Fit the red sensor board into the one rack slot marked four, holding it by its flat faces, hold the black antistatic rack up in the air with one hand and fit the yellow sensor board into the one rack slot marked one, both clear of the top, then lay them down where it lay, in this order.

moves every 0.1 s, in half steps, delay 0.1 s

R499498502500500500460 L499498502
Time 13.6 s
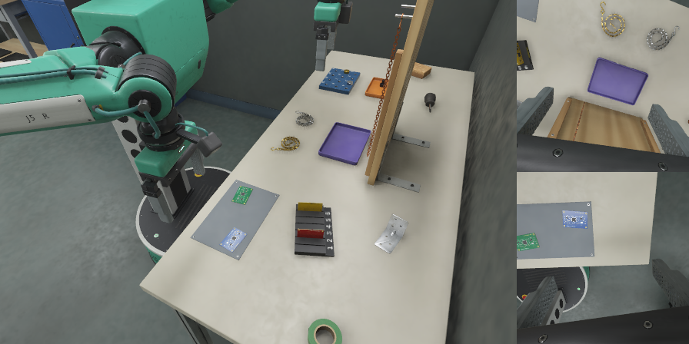C544 R458609346499600500466500406110e365555339 L533587434500600500535500594110e531545527

R507502504500498500460
R520508506500498500460
R541518509500496500460e548452501
R566528511500492498460e577432504
R584536515500490498475
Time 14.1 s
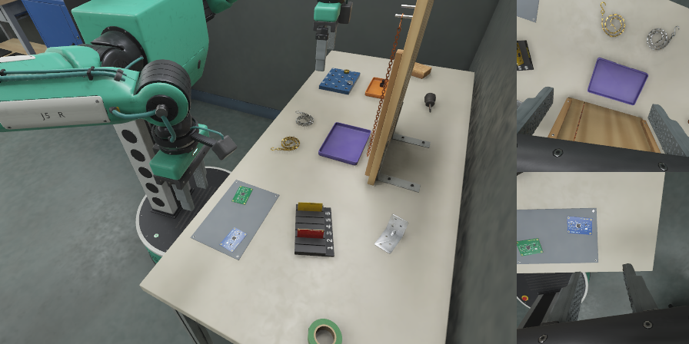C544 R464612347499600500468500405035e370550339 L533587433500600500535500594110e531545526

R592540515500490498500
R594542515500488498500
R594542515500488498500
R594542517500488498500
R594542517499488496500
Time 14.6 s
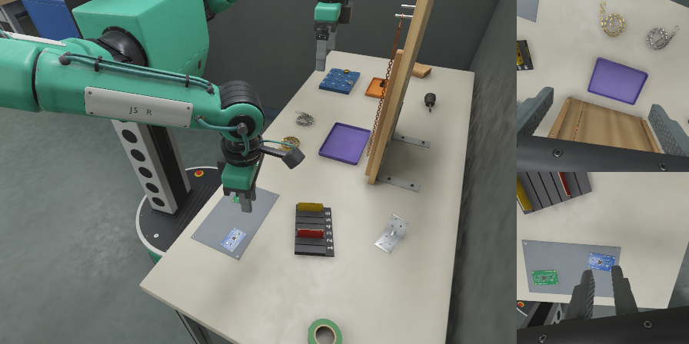C544 R489624351498600500478500403020e399536341 L533587434500600500535500594110e530545526

R594542517499488496500
R594540515501490498500
R588540514501490498500
R577542513499490496500
R556536509
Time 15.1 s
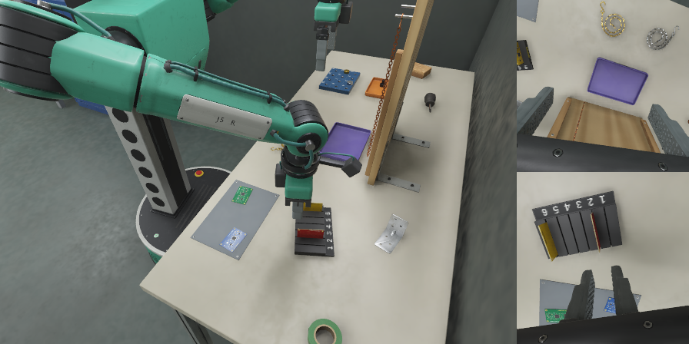C544 R513636354499600501488500401020e428538345 L533587434500600500535500594110e530545526

R532528505500498498500
R513518503500498498500
hold
R499500502
hold
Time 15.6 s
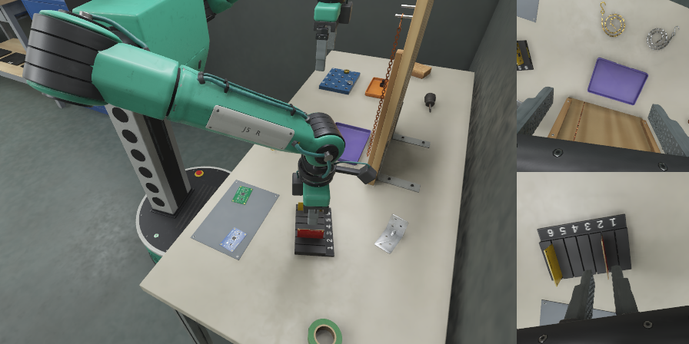C544 R519642355500600500490500400020e437542347 L533587434500600500535500594110e530545526

hold
hold
hold
R499496502
R497494503
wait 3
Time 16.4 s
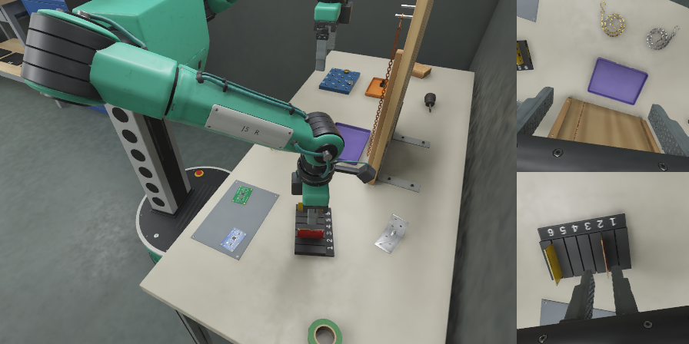C544 R519642355500600500490500400020e437541347 L533587434500600500535500594110e530545526

R499504502
R499512502
R498524500499502502500
R498534499
R498538499500502502500
R498536500
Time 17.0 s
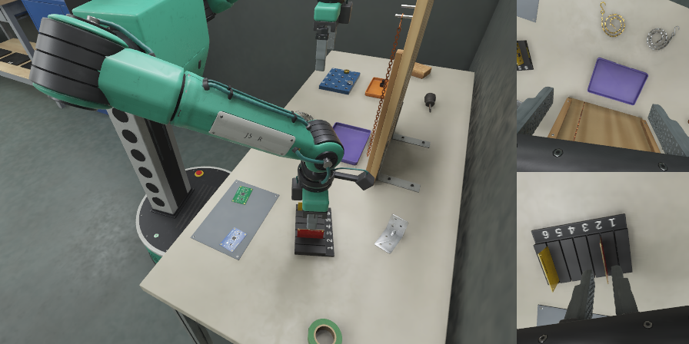C544 R519647355499600500489500401020e439544347 L533587434500600500535500594110e530545526

R498528500
R499524502498500500500
R500516502
R500508502
R499502502
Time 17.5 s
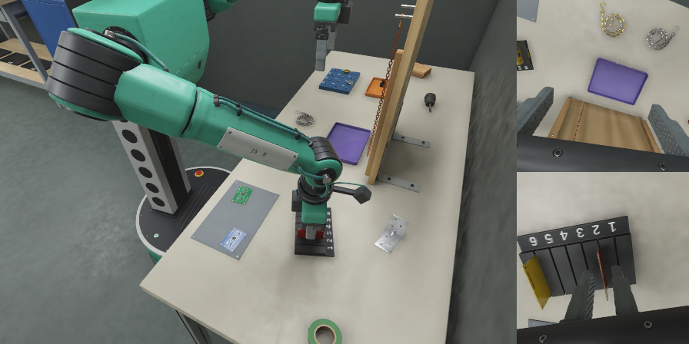C544 R519655354498600500489499401020e442547347 L533587434500600500535500594110e530545526

hold
hold
R499496502500500500480
hold
hold
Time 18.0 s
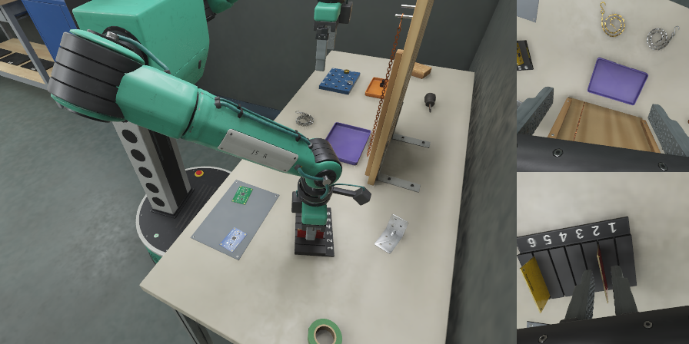C544 R518656355498600500489500401010e442548347 L533587434500600500535500594110e530545526

hold
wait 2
R499492502
R499484502
R499480502
R499480504
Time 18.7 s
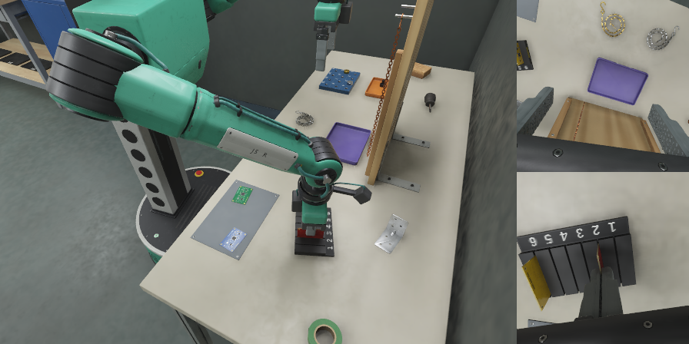C544 R519654354498600500489500401000e441547347 L533587434500600500535500594110e530545526

R500484508498500500500
R501490514
R502494524495500503500
R502496533493500504500
R503498538491500504500e531496519
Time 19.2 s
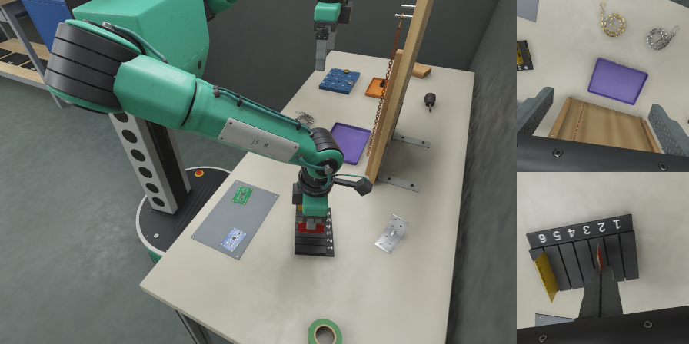C544 R519652357497600498489498401000e442545348 L533587434500600500535500594110e530545526

R504500536491500504500e527510510
R502502526495500503500
R500504516497500503500
R498502511
hold
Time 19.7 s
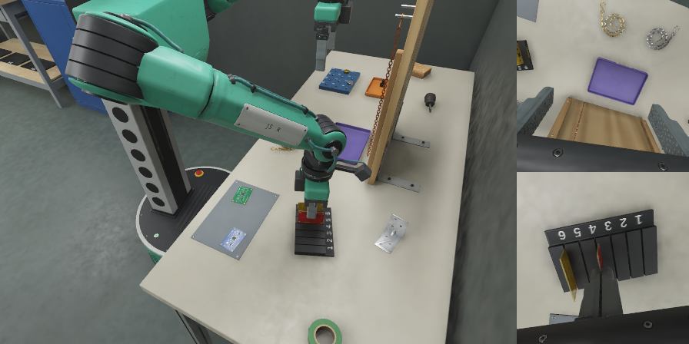C544 R520652364494599492489491401000e448544352 L533587433500600500535500594110e530545526

hold
hold
R500500500
R500504500502500500500
R499504502
R499502502
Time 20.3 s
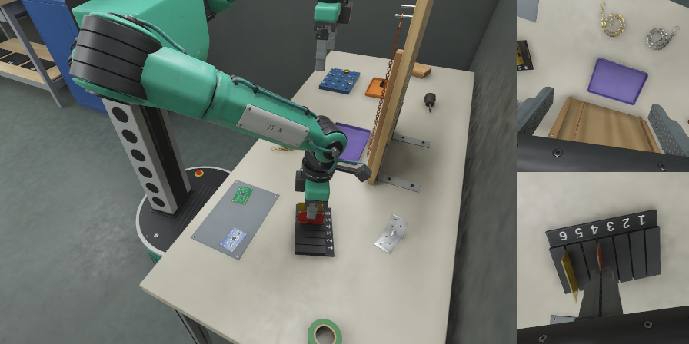C544 R520653365494600492489492401000e448545352 L533587434500600500535500594110e530545526

R499500504
R499500506
R499500506
R499500506
R499500502503500497500
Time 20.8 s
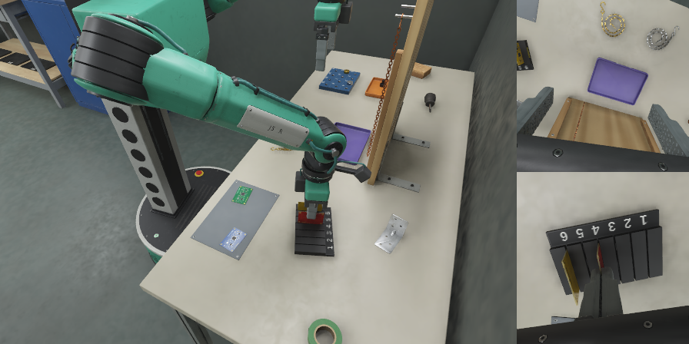C544 R520654365494600492489492401000e448545352 L533587434500600500535500594110e530545526

R498500499509500496500
R497500497509500496500
R497500497505500497500
hold
R499498502500500500500
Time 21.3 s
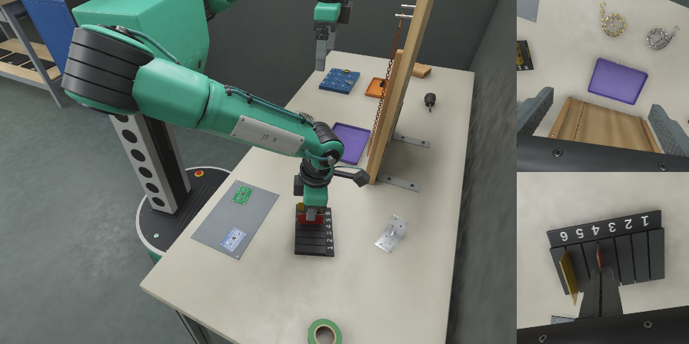C544 R520655364497600498489498401000e446547349 L533587433500600500535500594110e530545526

hold
hold
hold
R499500502501500498500
R498504500503500497500
R498504500503500497500
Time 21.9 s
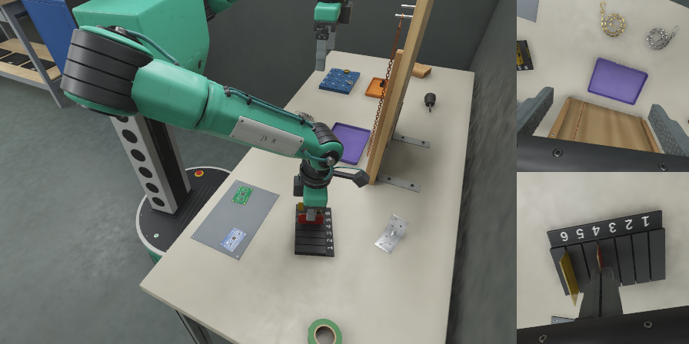C544 R520655364497600499489499401000e445547349 L533587434500600500535500594110e530545526

R499502502
R499500502
R499498502500500500520
hold
hold
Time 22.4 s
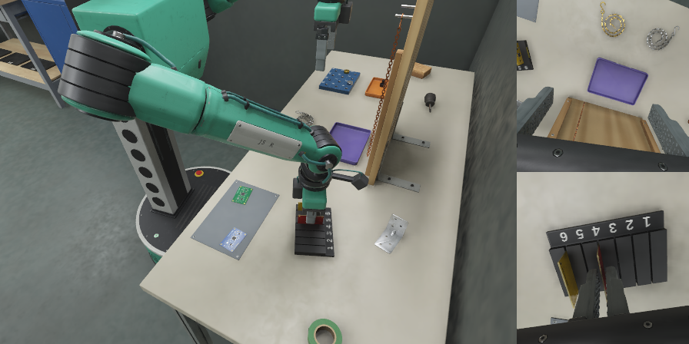C544 R520656364498600500489500401019e444548348 L533587434500600500535500594110e530545526

hold
R499496502
R499486502
R499474502
R499462502
R499458502500496500540
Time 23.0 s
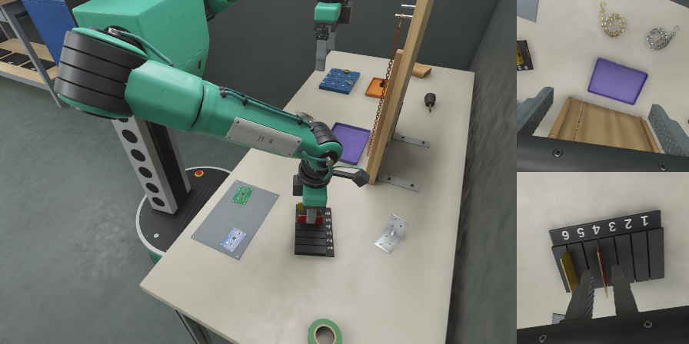C544 R520653364498600500489500401020e443547348 L533587434500600500535500594110e530545526

R499470502500474500540
R499488502500448500540
R499496502500428500540
R499498502500416500540
R499498502502412500521
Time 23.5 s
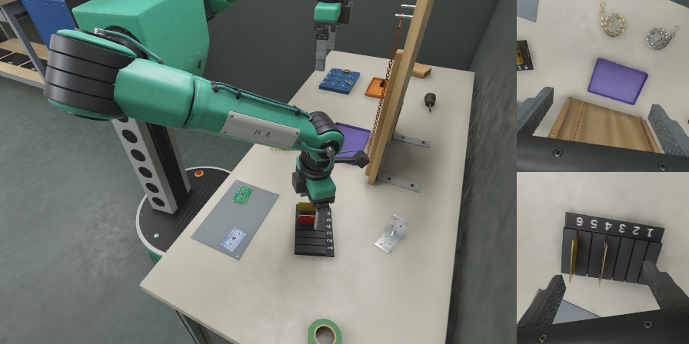C544 R520648364498600500530501405100e441547346 L533587434500600500535500594110e530545526

R499498502502410500500
R499498502500410500500
R499498502500410498500
R499498502500418498500
R499498502500428500500
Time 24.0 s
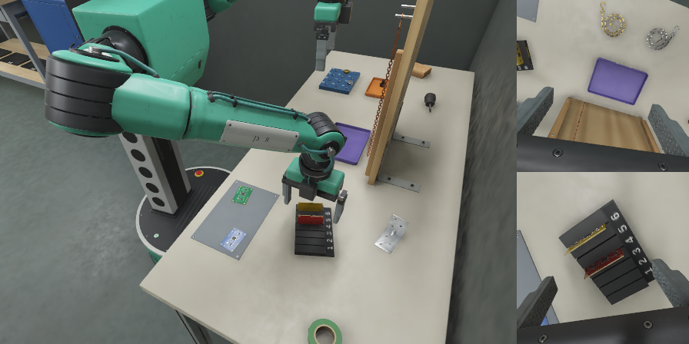C544 R520648364499600501591502458110e439552344 L533587434500600500535500594110e530545526

R499498502500450500500
R499496502500472500500
R499496502500488500500
hold
hold
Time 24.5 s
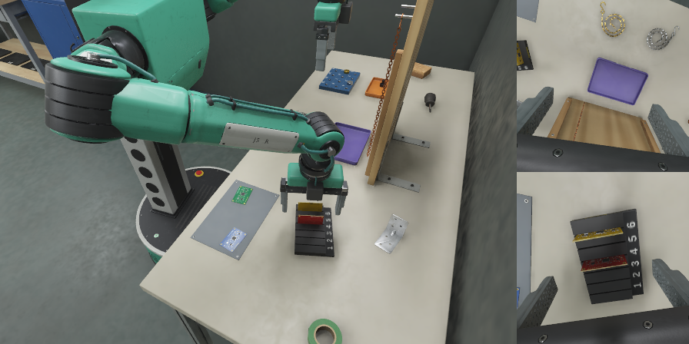C544 R520648364498600501599502489110e438553343 L533587434500600500535500594110e530545526

R500506500
R503514497
R506528492
R508540490498500499500e525512509
R508546490e533502517
R507544494e536496520
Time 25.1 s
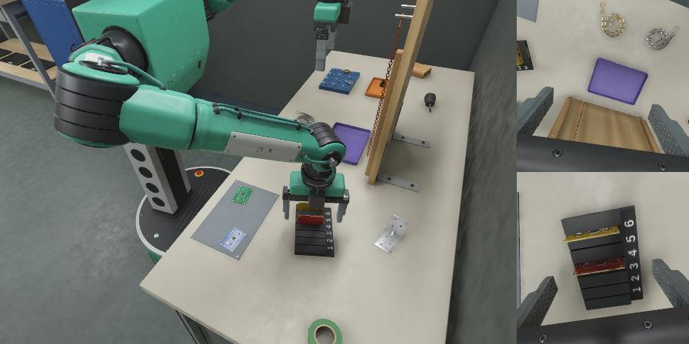C544 R521654362498600500599502489110e441555343 L533587434500600500535500594110e530545526

R502536500e533496519
R498528500e526496516
R499516502e519500512
R499508502e512502507
hold
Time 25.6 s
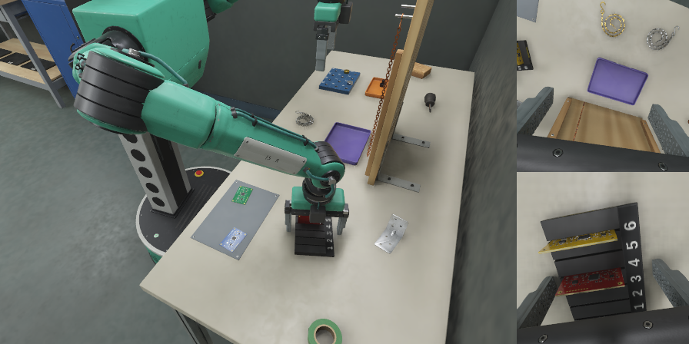C544 R522664361498600500599502489110e447554347 L533587434500600500535500594110e530545526

hold
hold
R498498500500500500468
hold
hold
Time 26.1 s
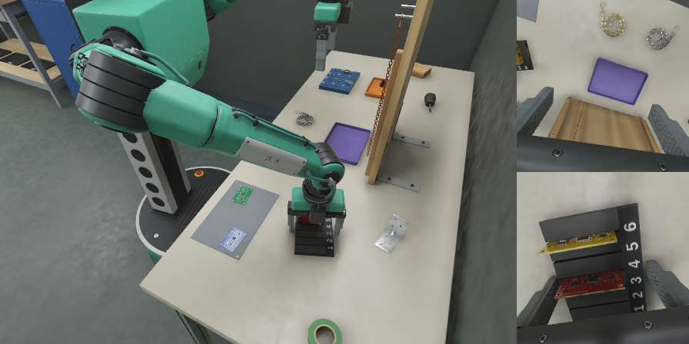C544 R522664361499600500599501489089e448554348 L533587434500600500535500594110e530545526

hold
hold
hold
R499496502 L497500503500492498500
R499492502 L494502501499480494460
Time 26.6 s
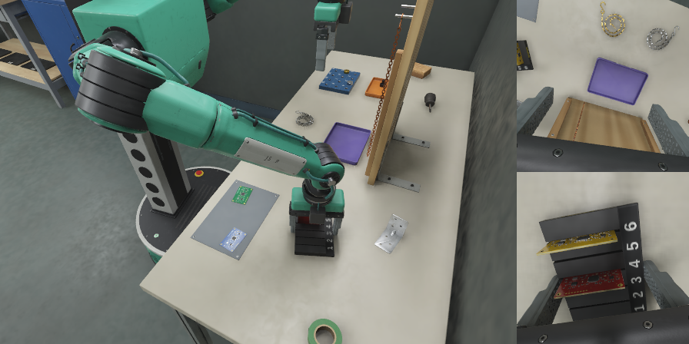C544 R522664361499600500599501489089e448554348 L533587434500600500534500594110e530545526

R499486502 L490504500498464490460
R499480504 L485508499499450486460
R499474504 L482510500498436482460
R499468504500502500500 L481512498495428481460
R497460505 L481512496493424479475e480466484
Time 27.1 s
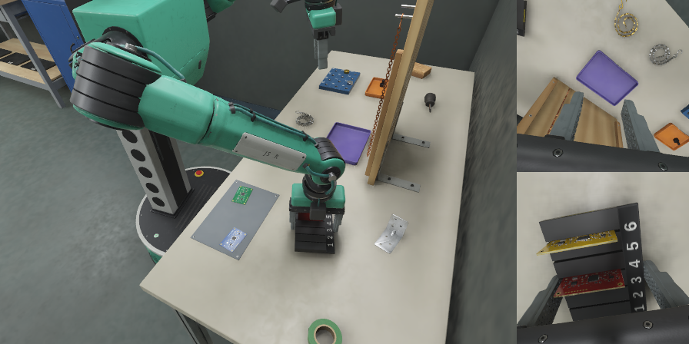C544 R522660362499600500599501489089e446552348 L530590433512599501491500600034e528541526

R497454505500502500500 L479514497491426478500e477464481
R496452507500506500500 L477514497486428477500e477468481
R493452512500510500500 L479514497482428476500
R490454519500514500500 L479512497479430474500
R489454523500516500500 L477514497475432473500
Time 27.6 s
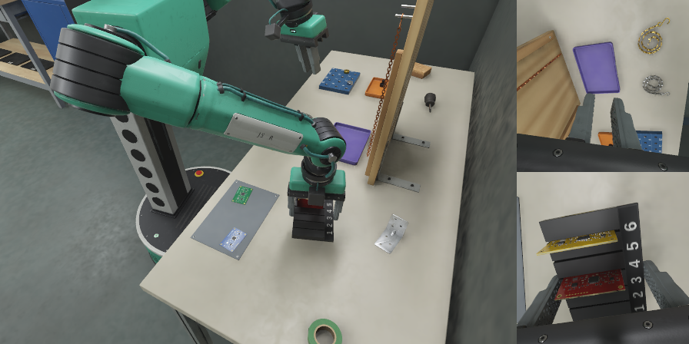C544 R521649363499600500599501483089e443546348 L525594431531595504432519571019e522531521

R486458526500520500500 L476514495471434474500
R485462530500524500500 L476514493467438473500
R485464532500526500500 L475514491460440470500
R483462533500528500500e491484504 L473516490456442469500e462472468
R484462535500528500500e485494497 L472518488450448473500e461476466
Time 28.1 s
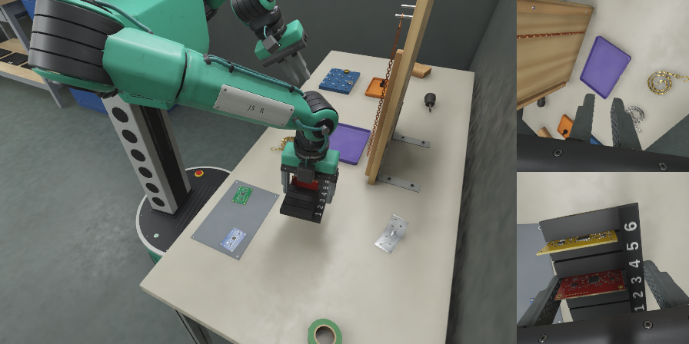C544 R517639370499600500593501462089e439538350 L519599429553585501416552513019e514524515

R484464535500526500500e487492499 L474516484446454474500e465482465
R483466533500526500500e491484504 L475516481441460475500e471490466
R484464535500528500500e490488502 L474518477435466476500
R485468532500526500500e488500495 L474518475432476481500
R486470526500522500500e489498496 L473518472429484486500
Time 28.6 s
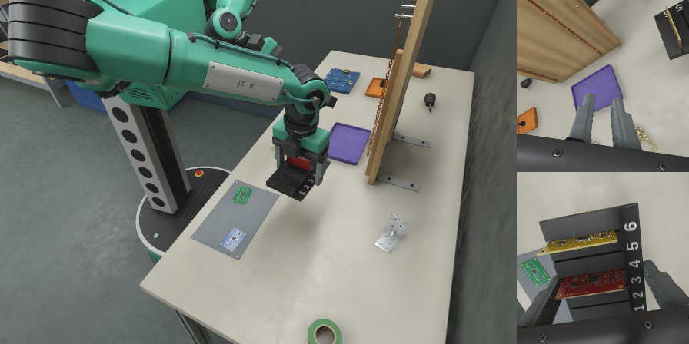C544 R513630379499600500580500440089e435535350 L512604423573567484435560453019e505519506

R489476521500516500500 L474520467426494491500
R492480518500514500500 L477520462424502493500
R494486516500510500500 L480518460428512499500
R496490511500506500500 L482516459435518503500
R497494505 L484512467446518505500
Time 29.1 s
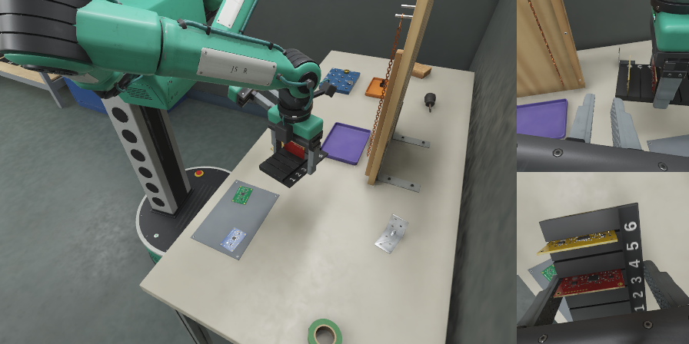C544 R511626383500600500571500430089e432532350 L506609413575540448437521425019e507526499

L488508474460516503500e527542492
L492504485478512501500
L495500495490506500500
hold
hold
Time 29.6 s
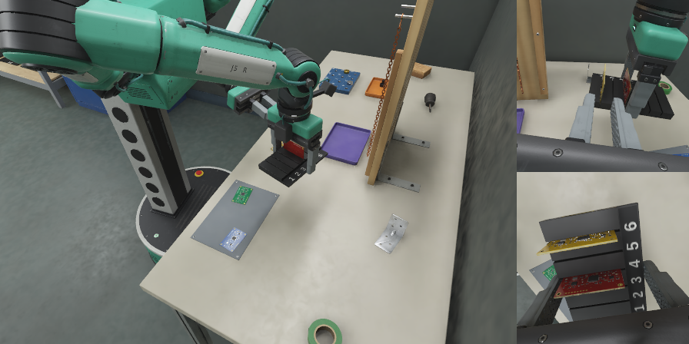C544 R511626383500600500571500429089e432532350 L504611407568526432429500429019e513535497

hold
hold
hold
L499496504
hold
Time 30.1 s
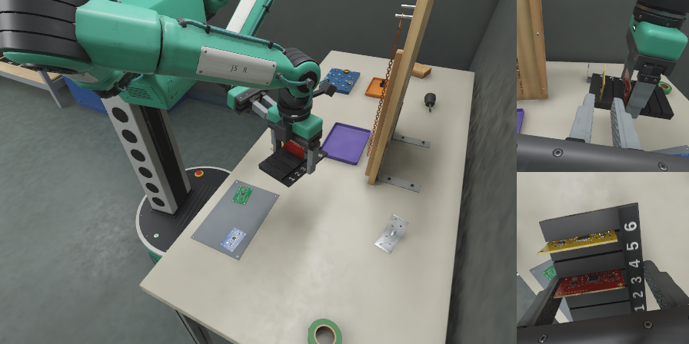C544 R511626383500600500571500429089e432532350 L504611407568526432429500429019e513535497

L497496505
hold
hold
L503498497
L510498491
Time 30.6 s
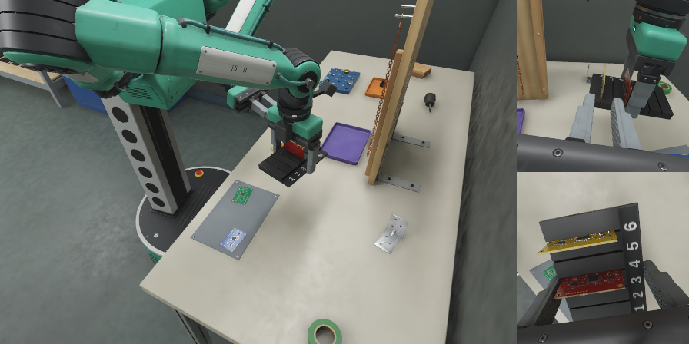C544 R511626383500600500571500429089e432532350 L504611408568526432429500429019e513535497

L519500483500500498500
L525502474e503510495
L529506468e503512493
L531506468e503514493
L528506473e504516493
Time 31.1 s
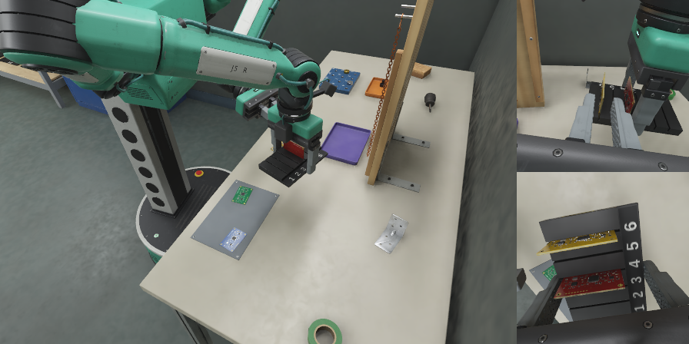C544 R511626383500600500571500429089e432532350 L511612401569526432430500429019e513537496

L522506480e504514493
R499496504 L514506489
L507502494
hold
L500496502
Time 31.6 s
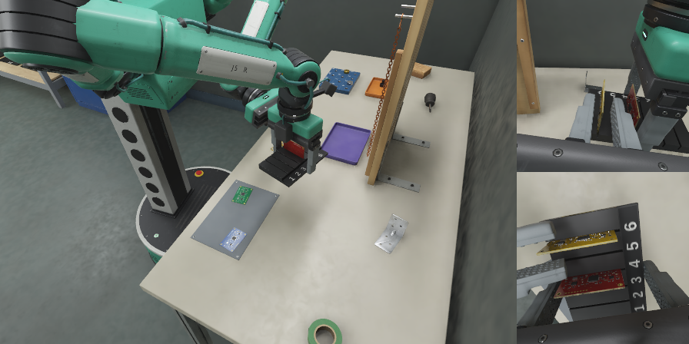C544 R511626383500600500571500429089e432532350 L515614396569526432429501429019e514539495

L499498502500500500480
hold
L499498502
hold
hold
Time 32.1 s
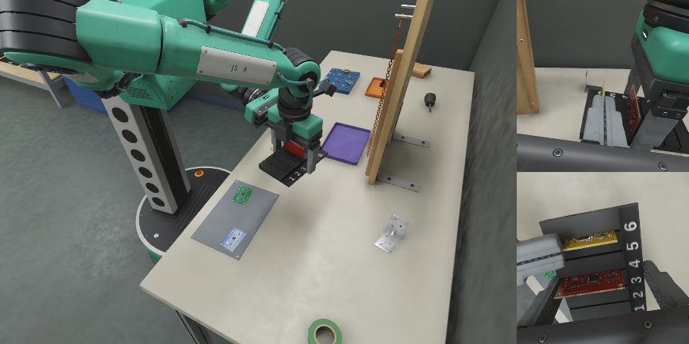C544 R511626383500600500571500429089e432532350 L516614396569526432429501429000e514539495

hold
L499490502
L499484502
L499480502
L497482505
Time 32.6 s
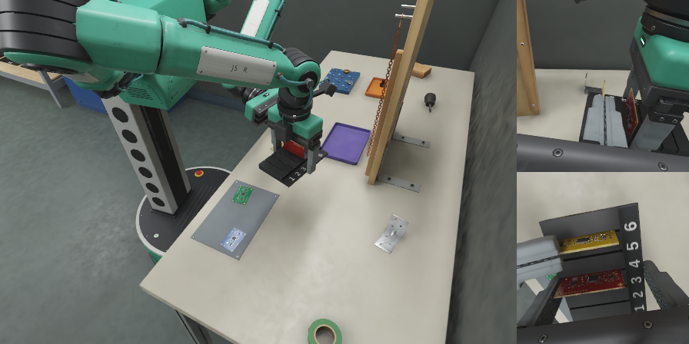C544 R511626383500600500571500429089e432532350 L516612396569526432429500429000e514539496

L489488513
L477494524e497492503
L460496540e495488503
L445496554e492486502
L435496557e489488496
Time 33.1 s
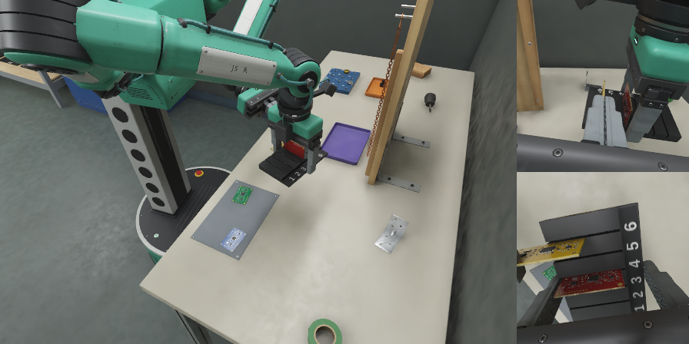C544 R511626383500600500571500429089e432532350 L509610402568526432429501429000e513536497

L431498545e484494485
L428498515e476502467
L428498484e468510452
L432498457e464516443
L441500444
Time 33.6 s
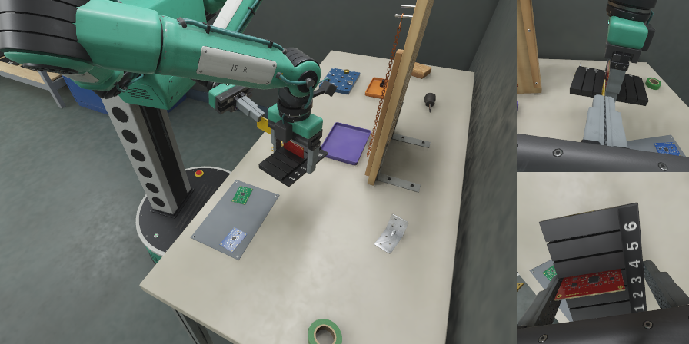C544 R511626383500600500571500429089e432532350 L491610406568526432429501429000e508534491

L464498437498500500500e492546457
L491498434494500501500e508552473
L522500437493500504500
L544498442491500504500
L550498449488502503500
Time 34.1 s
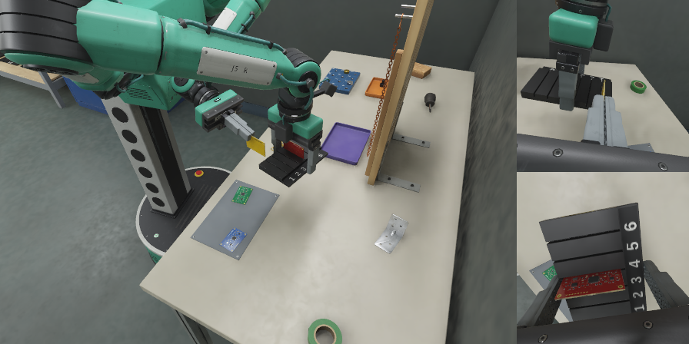C544 R511626383500600500571500429089e432532351 L488610388569525432430497429000e504544481

L546500458490502502500
L536500471e508512500
L524498482
L510498491
hold
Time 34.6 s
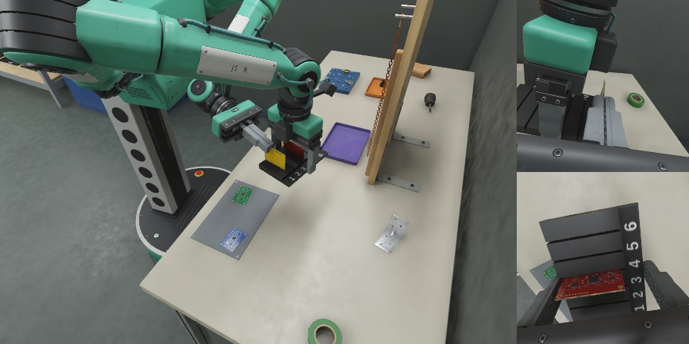C544 R511626383500600500571500429089e432532350 L498610379568522430430492429000e507548481

L500498502
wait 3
L499502504
L497506505
L497506505
L499504502
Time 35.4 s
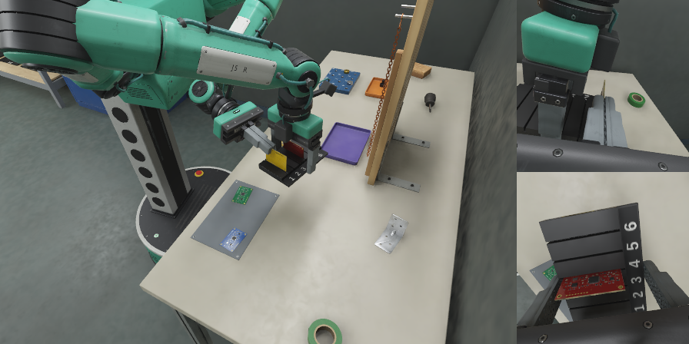C544 R511626383500600500571500429089e432532350 L498611379568522430430492429000e507549481

L501500504
L501500506
L504500507
hold
L500498502503500497500
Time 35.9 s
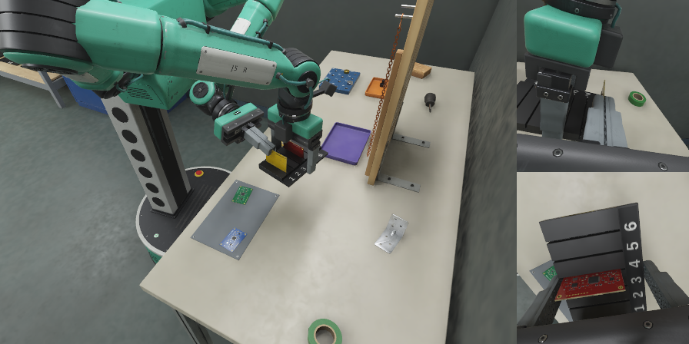C544 R511626383500600500571500429089e432532350 L498612379568522430429492430000e508549481

L498500499507500494500
L496500499507500496500
L496500499505500497500
hold
L499498502502500500500
